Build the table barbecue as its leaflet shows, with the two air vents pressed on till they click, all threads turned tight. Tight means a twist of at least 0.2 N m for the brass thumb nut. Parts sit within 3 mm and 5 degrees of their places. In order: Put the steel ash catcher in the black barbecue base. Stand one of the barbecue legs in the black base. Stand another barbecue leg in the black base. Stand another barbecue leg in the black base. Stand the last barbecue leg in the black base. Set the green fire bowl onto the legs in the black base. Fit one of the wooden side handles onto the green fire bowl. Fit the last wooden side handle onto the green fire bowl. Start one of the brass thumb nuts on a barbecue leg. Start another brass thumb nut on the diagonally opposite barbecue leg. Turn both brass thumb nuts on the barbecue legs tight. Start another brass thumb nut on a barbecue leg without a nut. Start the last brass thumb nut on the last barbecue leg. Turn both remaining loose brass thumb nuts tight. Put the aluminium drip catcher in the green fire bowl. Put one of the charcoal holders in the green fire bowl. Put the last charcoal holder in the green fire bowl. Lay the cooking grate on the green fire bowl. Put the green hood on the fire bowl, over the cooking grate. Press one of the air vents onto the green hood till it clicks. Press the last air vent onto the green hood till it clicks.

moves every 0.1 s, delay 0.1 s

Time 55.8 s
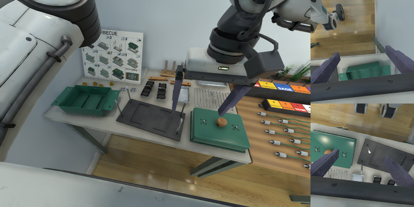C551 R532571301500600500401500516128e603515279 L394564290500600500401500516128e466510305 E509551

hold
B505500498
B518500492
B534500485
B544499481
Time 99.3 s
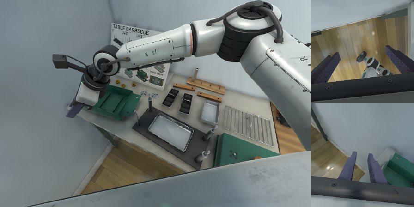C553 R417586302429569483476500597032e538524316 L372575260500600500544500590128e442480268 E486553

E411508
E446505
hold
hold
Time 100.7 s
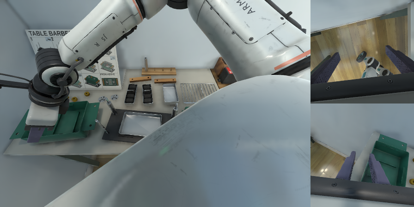C555 R407586284434572478468500595038e513503324 L371574210500600500507500600128e432479243 E464555

R530501554500527495500e525489507
R532502558500528495500e526495510
R534501559500529495500e528502514
R536501558499529495500e527506514
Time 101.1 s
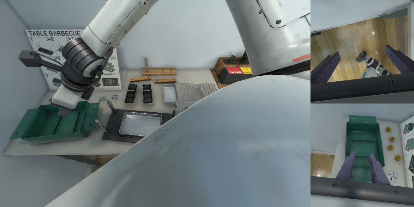C555 R421586308435576505507500600038e524494325 L371574210500600500507500600128e432479243 E464555

R536501558498529495500e524505511
R536501558498529496500e522509511
R537502557498529496500e519508509
R538502557498529496500e518512510
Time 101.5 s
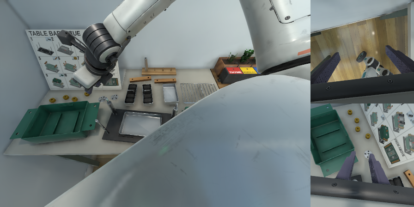C555 R436586334448580529549501587038e536497331 L371574210500600500507500600128e432479244 E464555

R538501557498530496500e516512509
R538502556497529496500e511508505
R537501555496529497500e510511506
R538502555496529498500e509514507
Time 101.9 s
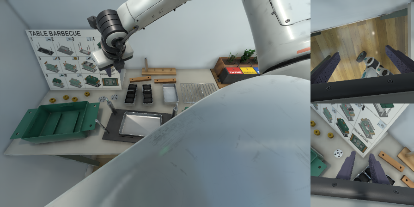C555 R453587359469584544582500558038e543502334 L371574210500600500507500600128e432480244 E464555

R538503555497529498500e505511505
R538503554497529498500
R537502552496528499500
R537503552496528500500
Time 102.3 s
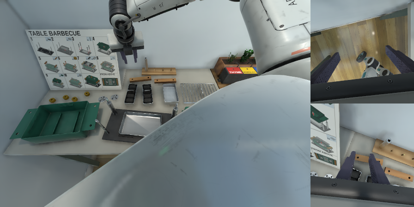C555 R470588383492588547599500517038e546507337 L371574210500600500507500600128e432479244 E464555

R533505546497526500500
R526507537498520500500
R516505524499513500500
R507502510
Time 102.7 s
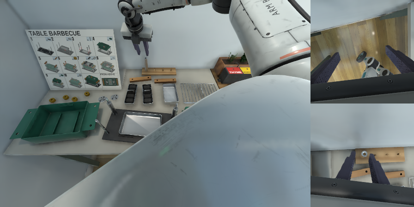C555 R484590403509591541598500479038e543513339 L371574210500600500507500600128e433479244 E464555

hold
hold
hold
hold
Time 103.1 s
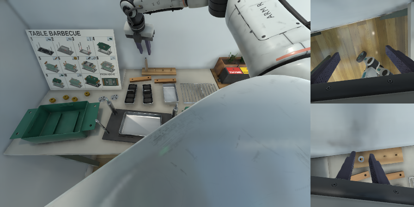C555 R486591405511591541597500475038e541514339 L371574210500600500507500600128e433479244 E464555

R499511500
R499523500
R500529500e498517504
R500528500e498518504
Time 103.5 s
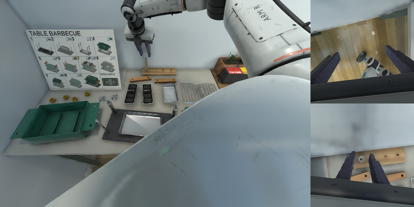C555 R486596405511591541597500475038e541517339 L371574210500600500507500600128e432479244 E464555

R500523500500501500500
R499516500500500500462
R500509500
R501505499500500500500
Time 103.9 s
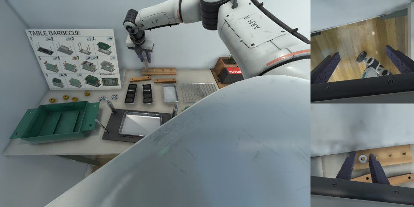C555 R486605405511591541597500474038e540522340 L371574210500600500507500600128e433479244 E464555

hold
hold
hold
hold
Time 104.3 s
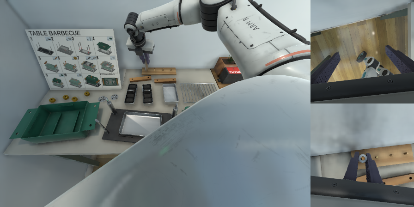C555 R486607405511591541597500474018e540523341 L371574210500600500507500600128e433479244 E464555

hold
R499486499500499500500
R497472495500496500500
R490468478500485500500
R483473460500472500500
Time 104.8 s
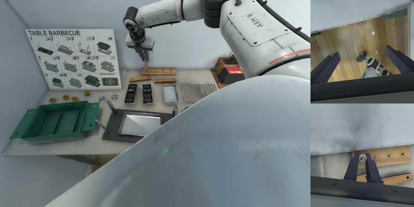C555 R485601404510591541597500477018e542520340 L371574210500600500507500600128e433479243 E464555

R479476450500464500500
R476478445499461500500
R475479443499460500500
R476480441499459499500e520489495
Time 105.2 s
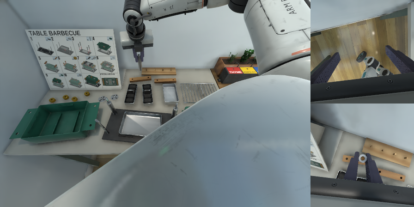C555 R477590384489590542597500526018e555512339 L371574210500600500507500600128e432479244 E464555

R476480440499459500500
R476481440499459500500
R477482439499458500500
R477483438499458500500
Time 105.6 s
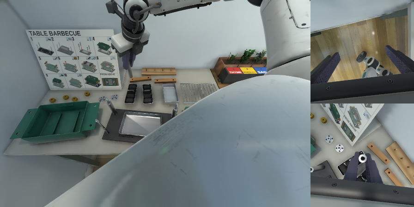C555 R466581358468590528564499577018e562509337 L371574210500600500507500600128e432480244 E464555

R477484438499459500500
R478484437499458500500e485497501
R479485437499458500500
R480486437499458500500
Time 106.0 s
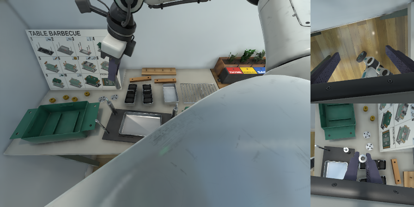C555 R457574331458591503507500600018e560508337 L371574210500600500507500600128e432480244 E464555

R481489437499458500500
R482491440500460501500
R486499451500467501500
R490505464499476500500
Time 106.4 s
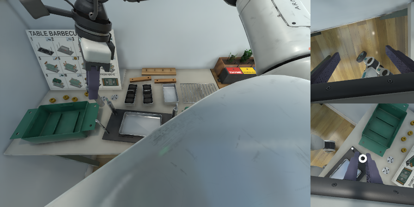C555 R449569304464591478447500585018e545509338 L371574210500600500507500600128e433480244 E464555

R495505482499487500500
R498502495
R500500500
hold
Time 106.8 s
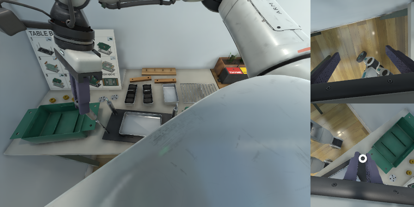C555 R446571294471591470429500570018e538512338 L371574210500600500507500600128e433480244 E464555

R500501501
R501505500
R502510499
R501512499e502502501
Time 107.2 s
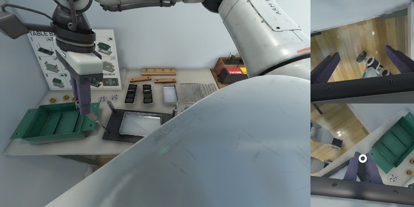C555 R446572294470591470429500571018e538512338 L371574210500600500507500600128e432480244 E464555

R500512500e501503501
R500507500e501503501
Re501500500
hold
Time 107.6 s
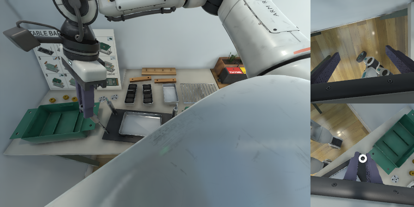C555 R447576294470591470429500571018e538513338 L371574210500600500507500600128e433479244 E464555

hold
R500516500
R500533500
R500542500
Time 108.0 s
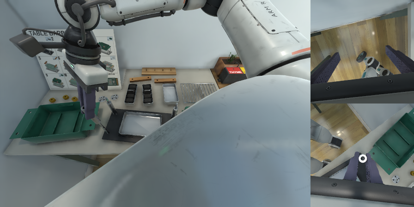C555 R446581294471591470429500571018e538514338 L371574210500600500507500600128e433479244 E464555

R500543500
R501543500
R501540500e496517502
R500530500e497510501
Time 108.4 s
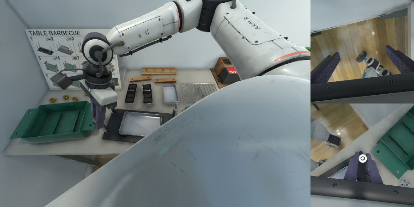C555 R447599294470591470429500571018e536523340 L371574210500600500507500600128e433479244 E464555

R500520500
R500509500
hold
R500501500
